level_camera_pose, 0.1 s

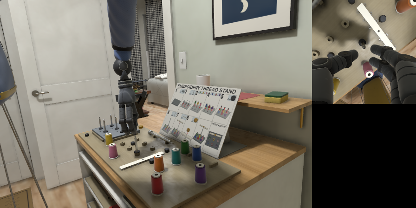R -124 292 881, 6 99 -11, -20 -9 -97, 24, tips 0 -24 176, 15 23 178, -15 23 178. Camera 422, -2 21 98, 100 8 0
R469573470506599489480491403024t500500500i500500500m500500500

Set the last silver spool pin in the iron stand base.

R469576470506599489480491403024m500499500
